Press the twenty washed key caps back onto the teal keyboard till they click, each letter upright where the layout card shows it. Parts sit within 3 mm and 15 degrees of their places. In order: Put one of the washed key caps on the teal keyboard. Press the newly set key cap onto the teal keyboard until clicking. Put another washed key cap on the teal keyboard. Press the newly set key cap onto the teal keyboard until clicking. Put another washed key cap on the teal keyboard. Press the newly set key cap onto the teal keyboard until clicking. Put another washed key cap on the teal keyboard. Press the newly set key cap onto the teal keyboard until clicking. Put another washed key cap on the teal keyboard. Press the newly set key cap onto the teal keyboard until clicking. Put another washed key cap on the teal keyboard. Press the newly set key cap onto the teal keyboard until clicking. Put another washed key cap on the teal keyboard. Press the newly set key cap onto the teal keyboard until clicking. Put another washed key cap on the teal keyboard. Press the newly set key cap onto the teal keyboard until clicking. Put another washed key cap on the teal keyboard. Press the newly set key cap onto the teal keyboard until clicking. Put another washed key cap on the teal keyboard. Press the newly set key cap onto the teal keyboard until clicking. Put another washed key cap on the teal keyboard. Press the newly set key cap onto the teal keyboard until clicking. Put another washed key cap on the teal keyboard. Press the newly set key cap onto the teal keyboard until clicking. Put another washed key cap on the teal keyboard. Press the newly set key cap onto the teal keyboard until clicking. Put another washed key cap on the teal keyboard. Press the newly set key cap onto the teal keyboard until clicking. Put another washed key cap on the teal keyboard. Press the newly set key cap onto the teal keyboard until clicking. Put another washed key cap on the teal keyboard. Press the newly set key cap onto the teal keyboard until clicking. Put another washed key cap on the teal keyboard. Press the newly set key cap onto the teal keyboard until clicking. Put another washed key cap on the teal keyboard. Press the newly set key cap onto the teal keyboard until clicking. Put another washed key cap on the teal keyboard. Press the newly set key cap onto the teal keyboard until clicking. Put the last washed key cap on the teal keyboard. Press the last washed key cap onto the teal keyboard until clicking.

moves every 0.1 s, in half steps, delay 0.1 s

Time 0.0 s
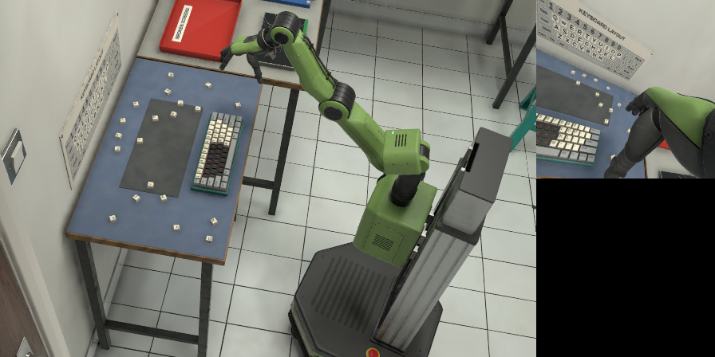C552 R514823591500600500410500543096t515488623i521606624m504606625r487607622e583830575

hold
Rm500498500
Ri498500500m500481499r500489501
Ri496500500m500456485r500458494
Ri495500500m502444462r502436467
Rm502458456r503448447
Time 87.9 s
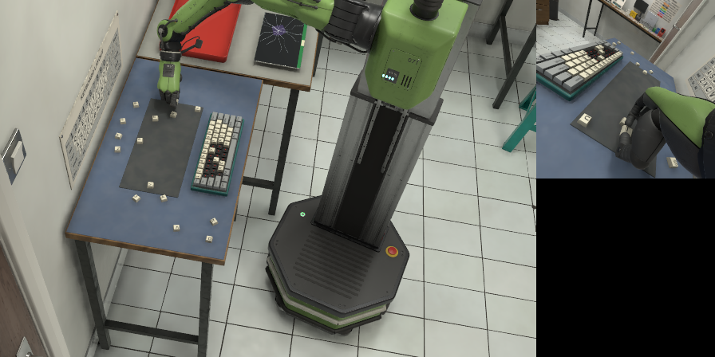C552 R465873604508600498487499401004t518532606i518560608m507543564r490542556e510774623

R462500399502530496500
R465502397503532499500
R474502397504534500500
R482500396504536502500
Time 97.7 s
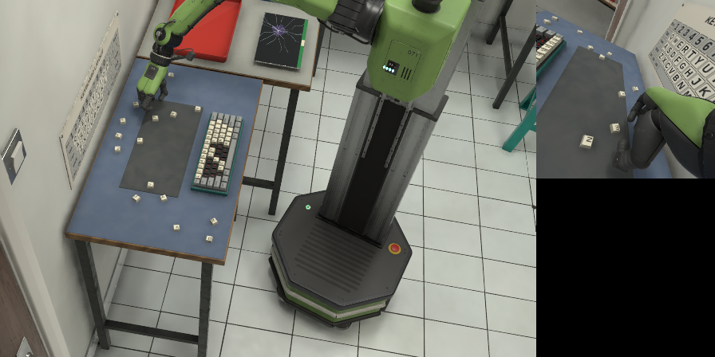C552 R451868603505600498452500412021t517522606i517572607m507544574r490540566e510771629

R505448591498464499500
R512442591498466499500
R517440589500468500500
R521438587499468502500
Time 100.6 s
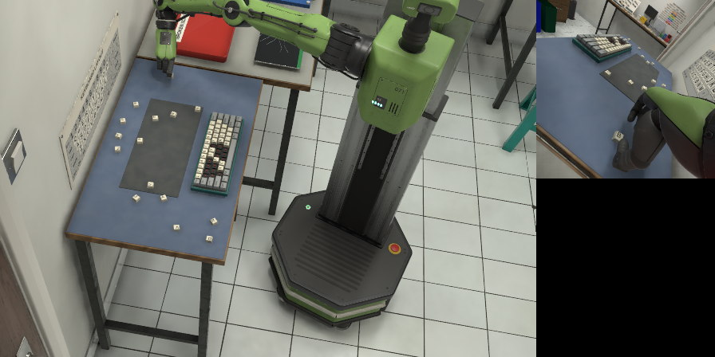C552 R459875641502600499499499400021t517522606i517572607m507544574r490540566e512802632

hold
hold
hold
hold
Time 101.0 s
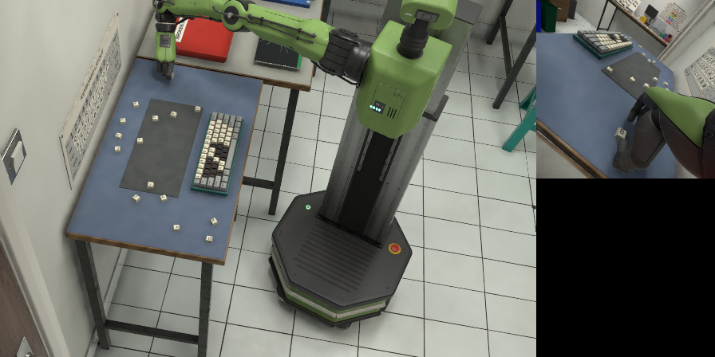C552 R459877641502600498499499400021t517522606i517572607m507544574r490540566e512806632

hold
R501506498t500503500i500497500
R503512499500502500500t500505500i500495500
R502514501502502501500
R502516501502502501500i500496500
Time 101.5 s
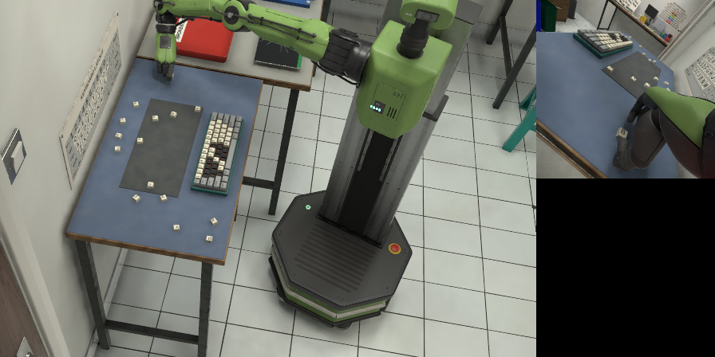C552 R459878641502600499498499400016t517525606i517568608m507544574r490540566e512806632

R500512500502502501500t500502500i500498500
R500508500
Rt500500499i500498499m500500499
Rt500501500i500499500m499500500
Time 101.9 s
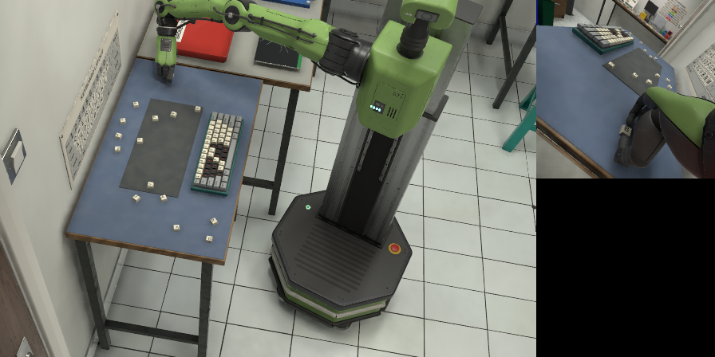C552 R459881641501600500497500400012t517528606i517566608m507544574r490540566e512806633

Ri500498500
Rt500502501i500498501
Rt501504500i501495500
Rt501504500
Rt501504500i501495500
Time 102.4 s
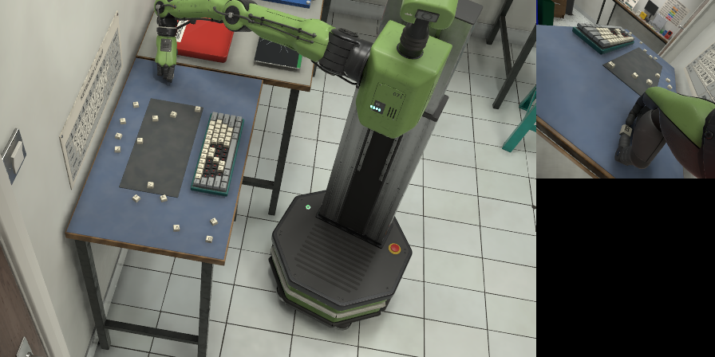C552 R459881642501600500497500400007t517531607i518562608m506543574r490540566e512806633

Ri500495500
Rt500498499i500499499
Rt500501498i500497498m501500499r500500499
Rt500503497i501496497m501500497r500500497
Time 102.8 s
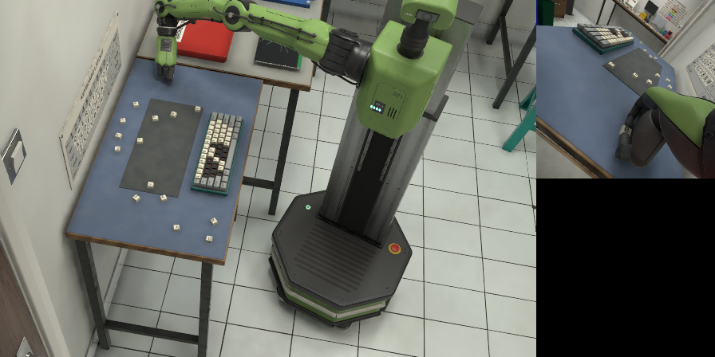C552 R459880641501600500497500400005t518532607i518560608m506543574r490540566e512806633

Ri500497498
Rt500505498i501495498m500500497r500500497
Rt500504498m500500497r500500497
Rm500500497
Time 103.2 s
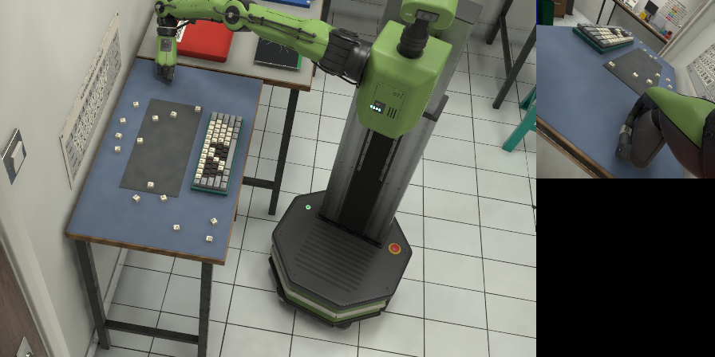C552 R459881641501600500497500400004t518532606i518560608m507543571r490540563e512806633

Rm500500497r500500497
R500492500e500492500
R500478500m500500497r500501497e500478500
R501460498e498464499
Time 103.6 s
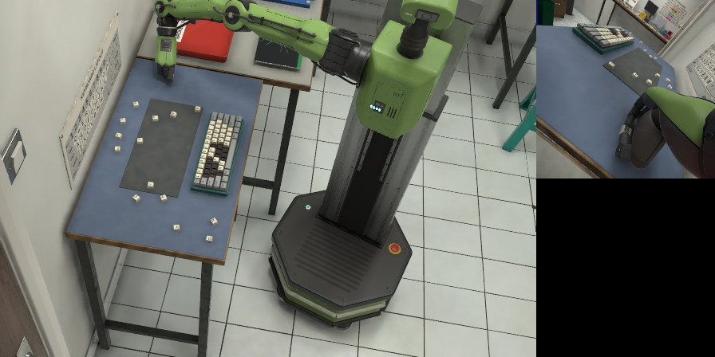C552 R459880642501600500497500400004t518532606i518560608m507543567r490540559e512806633

R501448498m500500497e498454499
R501442498m500501498r499501499e498452499
R501448498e498454499
R503452499e500454500
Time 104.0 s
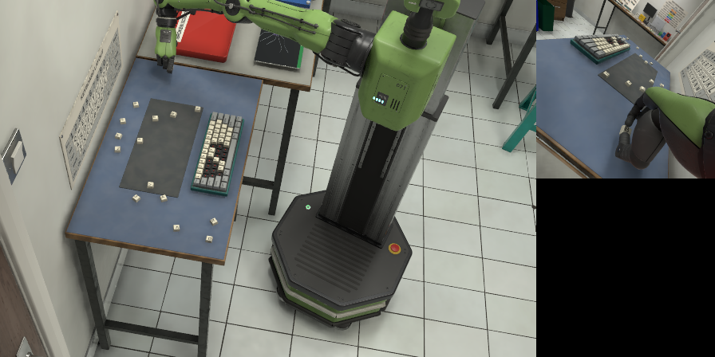C552 R459869642501600499497499400005t518532606i518560608m507544564r490542557e512795632

R503454499m500501499r500501499e500454500
R503452499e500454500
R503458499e500454500
R501472498e502462501
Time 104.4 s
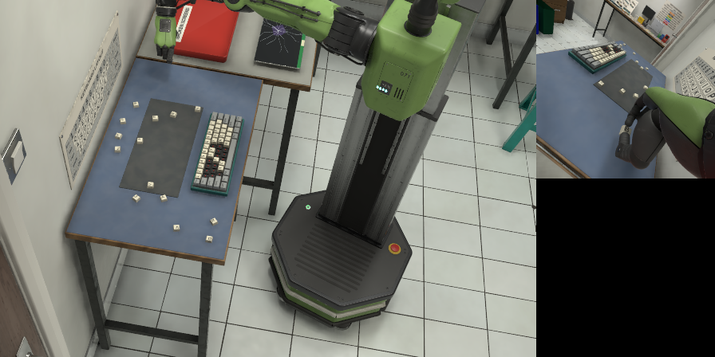C552 R459859642501600499497499400005t518532606i518560608m507545563r490543556e512785632

R501488498
hold
hold
hold
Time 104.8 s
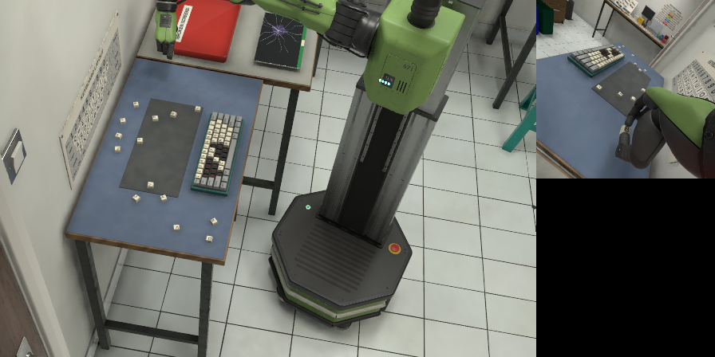C552 R459857641501600500497500400005t518532606i518560608m507545563r490543556e512782633

R500498500
R498500495500502500500
R491508479500506500500
R479518459498510499500
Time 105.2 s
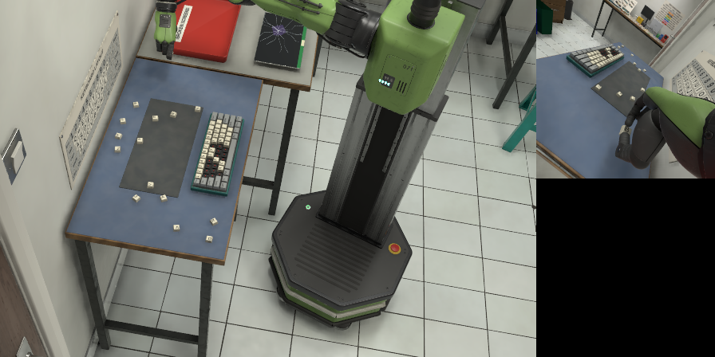C552 R459857640501600499495500400005t518532606i518560608m507545563r490543556e512782632

R467528432499516497500
R460536414499522497500
R458536402498526499500
R463534400498528499500
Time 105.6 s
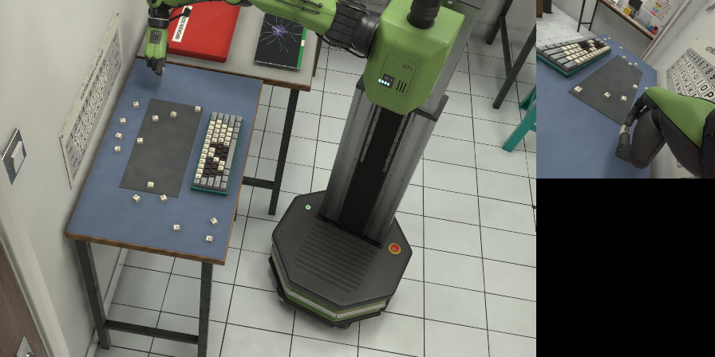C552 R451864623503600498481499402005t518532606i518560608m507545563r490543556e509781629

R466530399497528501500
R469526399499528502500
R472522393499530502500
R477518392498530504500
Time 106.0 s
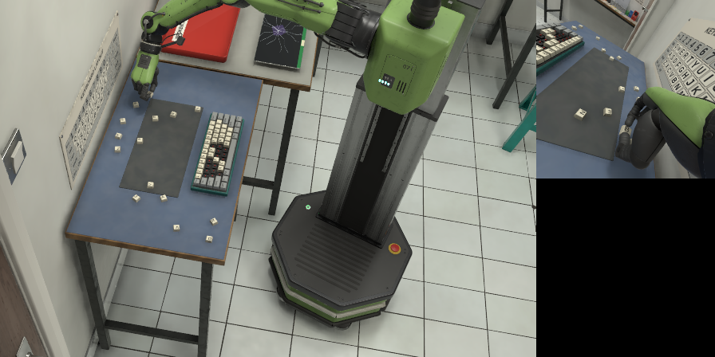C552 R445869604503600497464498407005t518532606i518560608m507545563r490543556e507779626

R484514391497532505500
R492512393499534506500
R501508398498534508500
R512504404498532508500
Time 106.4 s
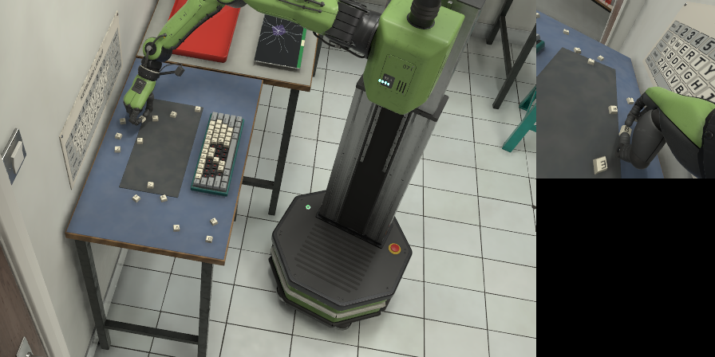C552 R442873581499600496443496418005t518532606i518560608m507545563r490543556e504776622

R522502414498530508500
R532500424500532509500
R542496436499532511500
R552492446496530511500
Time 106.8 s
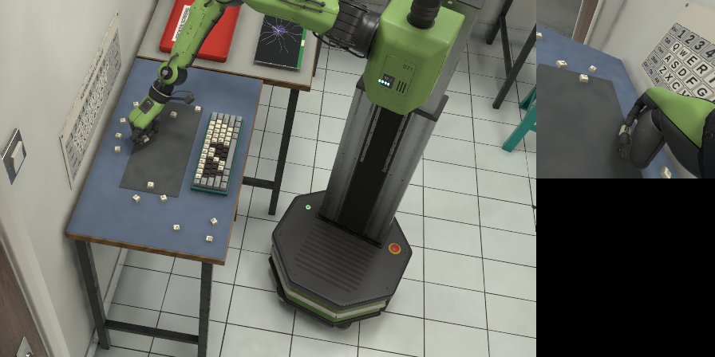C552 R449873562491600496424491435005t518532606i518560608m507545563r490543556e502773618

R560490457494530511500
R568486467494532511500
R580482475494534511500
R588478485493534508500t499503499i501494497
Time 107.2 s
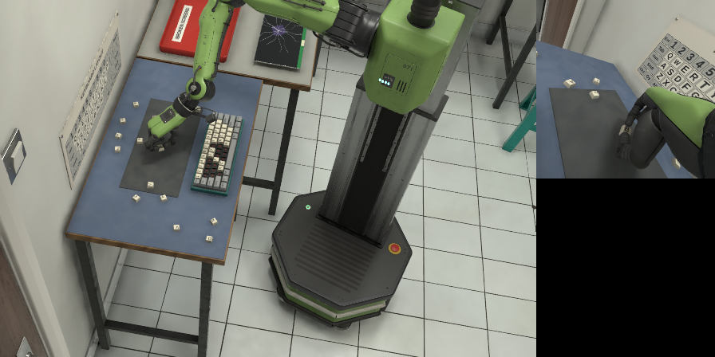C552 R463870555483598495412482455005t518532606i518560608m507545563r490543556e505777622

R591478493494534506500
R589478501496534503500
R584484505496532498500
R578490508498530495500
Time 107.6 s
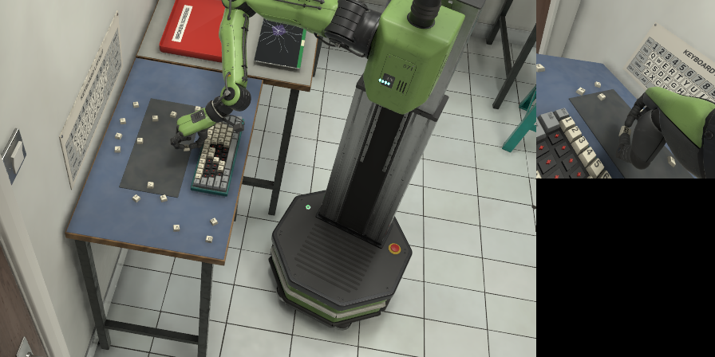C552 R481865554480598496405479478005t517532607i519559608m507545563r490543556e514792630

R577498510499532490500
R578506511500534484500
R576520512500534479500
R566530509502530480500
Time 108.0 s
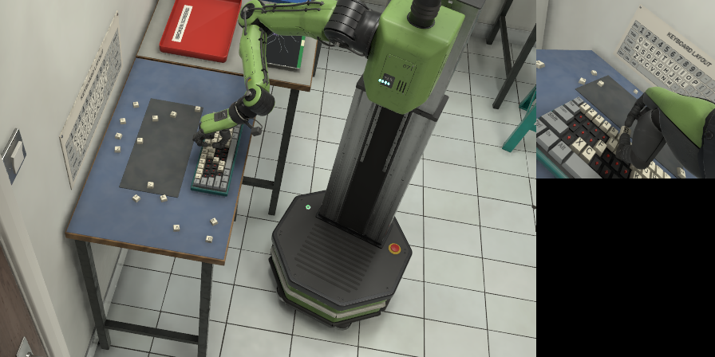C552 R498866556489599498401489502005t517532607i519559608m507545563r490543556e528813631

R547530505502522483500
R529524502502516488500
R512514502
R504506500
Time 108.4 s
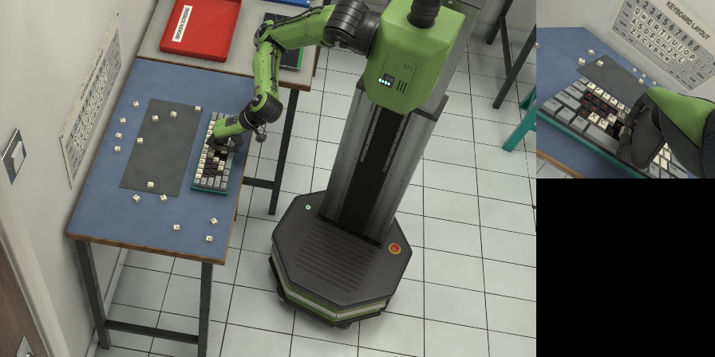C552 R505871557499600500401499514005t517532607i519559608m507545563r490543556e536823628

R502502501500500500500
hold
Rt501504497
R499502497500504500500
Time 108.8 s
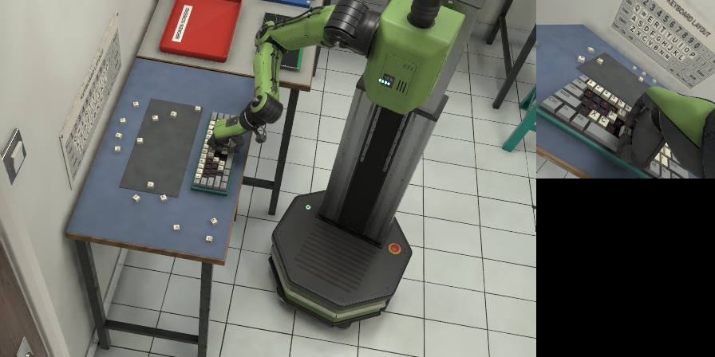C552 R505871557499600500401499515005t517532607i519559608m507545563r490543556e537824628

R497506496498506499500
R499508497498506499500
R500506500498506499500
R500504500500506500500
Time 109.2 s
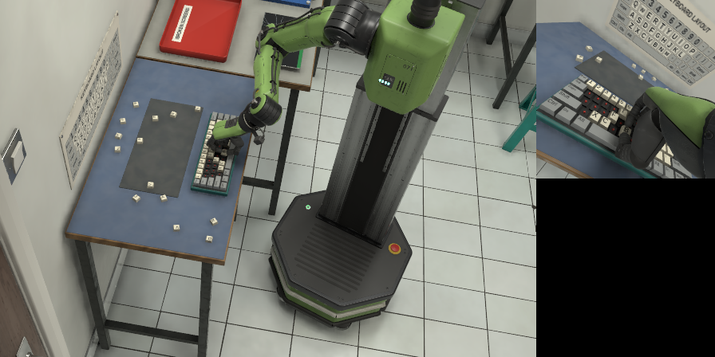C552 R505873557500600499402500519005t518532607i519559608m507545563r490543556e538825627

R500504500500504500500
R500502500500502500500
hold
hold
Rt499504498i500496498
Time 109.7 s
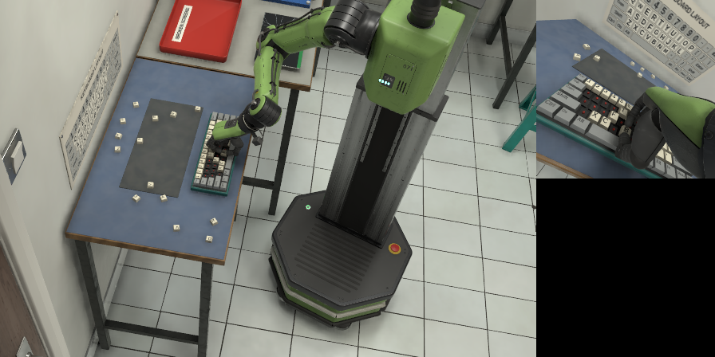C552 R505873557500600499402501521005t518532607i519559608m507545563r490543556e539826627

Rt499502499i500498499
Rt500499500i501500500
Rt500498500i500502500
Rt501496501i500503500
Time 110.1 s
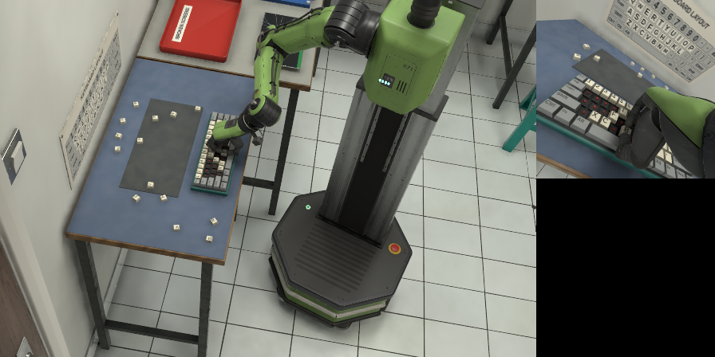C552 R505873557500600499402500521006t518531607i519560608m507545563r490543556e539826627

Rt500497500i499505500m500500501r500500501
Rt500499499m500499505r500499505
Rm500498507r500497506
Rm500498508r500498507
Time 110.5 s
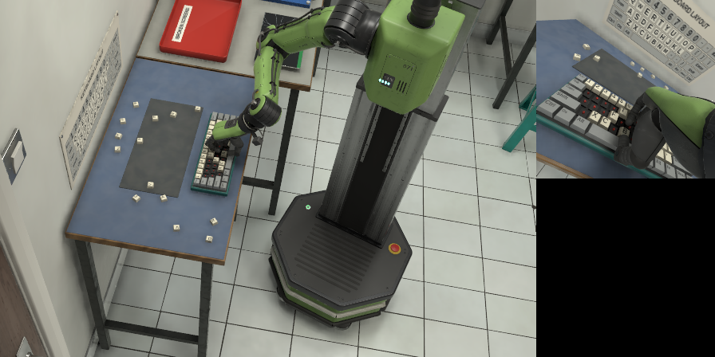C552 R505873557500600499402500521010t518529607i518564608m507544567r490541560e539826627

R500498500m500500506r500499505
R500494500m500500504r500500504
R513492501
R530496500498498495500
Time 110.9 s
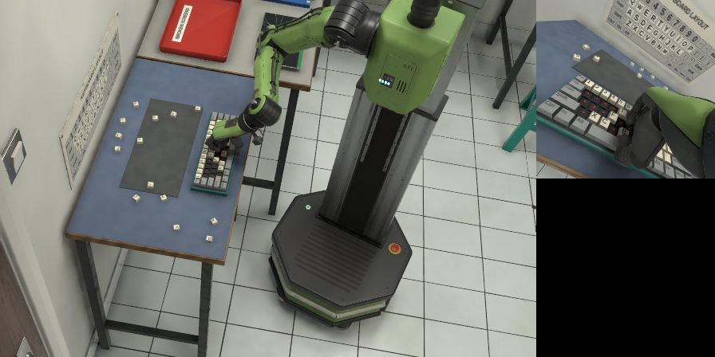C552 R506872557500600499402500521010t518529606i518565608m507543573r490540566e539826627

R532500499498498495500m500500501
R518506501497498496500
R504508500
R500510500
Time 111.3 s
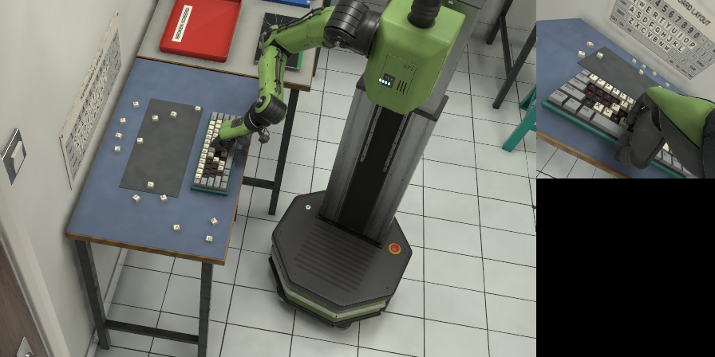C552 R510873557503600497402504519010t518529606i518564608m507543574r490540566e541826628

R501510498501500498500
R501512498
R500512500
R500510500498500499500
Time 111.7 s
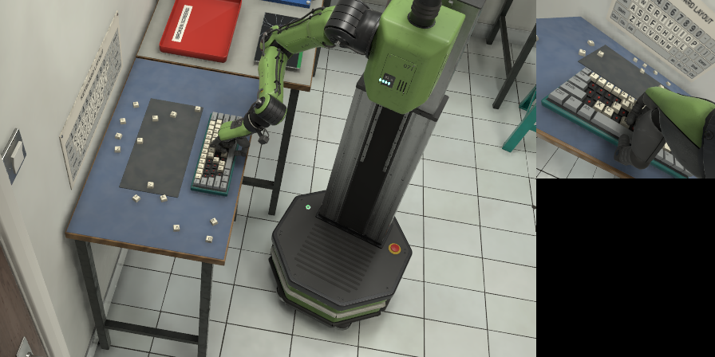C552 R510874557504600497402504519010t518529606i518565606m507543574r490540566e542827628

Ri499500502
Ri499500503
hold
R502498501503500499500i499501504
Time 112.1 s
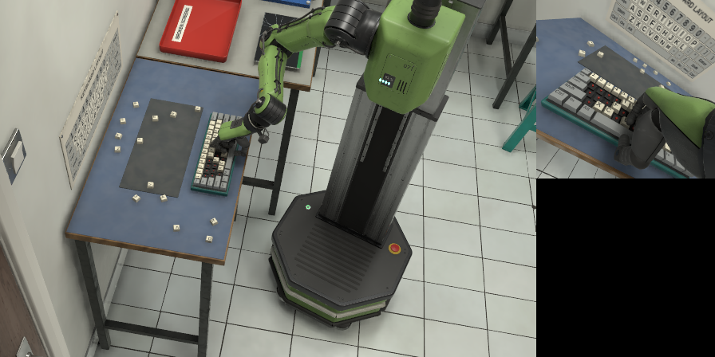C552 R510874557503600496402504519010t518529606i518564606m507543574r490540566e541826628

R502480501503500504500t500499500i499502503
R484470500503508506500t499493502i498509502
R460472498507518508500i499508499
R436482497510526510500t499495500i500505498
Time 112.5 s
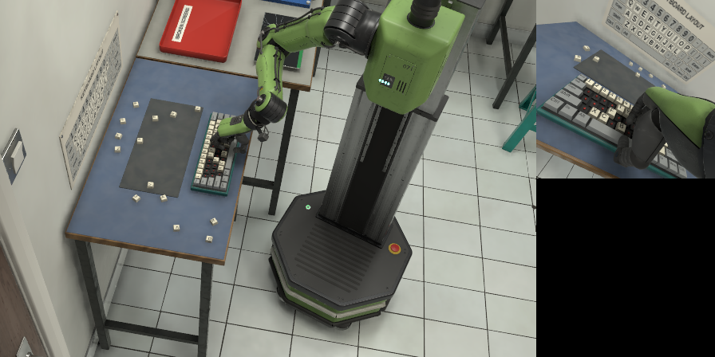C552 R507869557500600498403500523016t517525607i517569610m507543574r490540566e539825627

R415488497512530511500
R402492501512534511500
R396496507510536510500
R394498515510536510500
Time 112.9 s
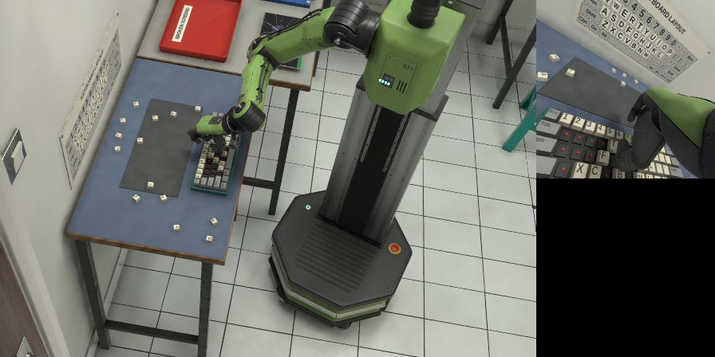C552 R486867558493599508412490547021t517522607i517572608m507543574r490540566e530828614

R394502519510536508500
R394506526509536505500
R396512532507536504500
R402512537505536503500
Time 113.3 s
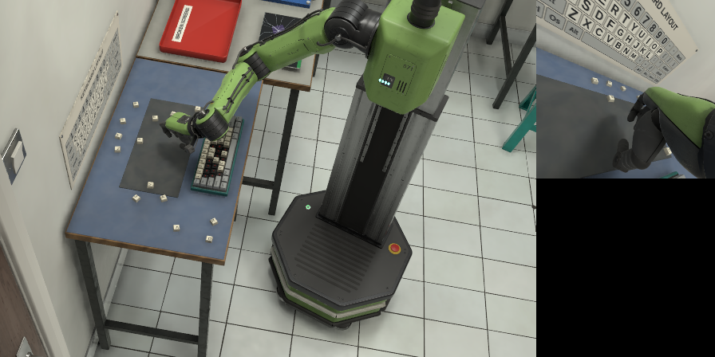C552 R464869563494598517428484568021t517522607i517572608m507543574r490540566e522826603

R408510539502534501500
R413508541501530503500
R421506544499528502500
R428502547497528501500
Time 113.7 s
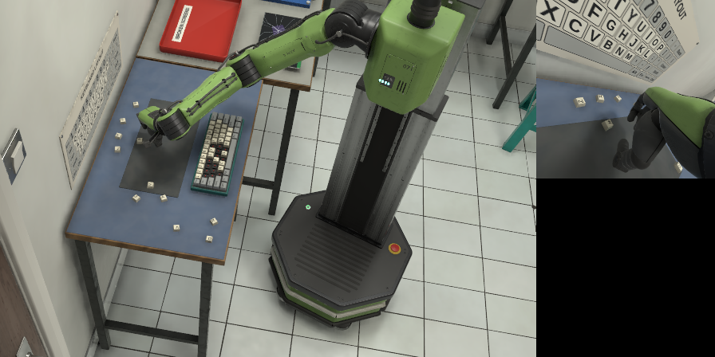C552 R446871571498598518446484583021t517522607i517572608m507543574r490540566e515821592

R433500548496526500500
R440504551494524499500
R449508552493524501500
R457512549490522501500
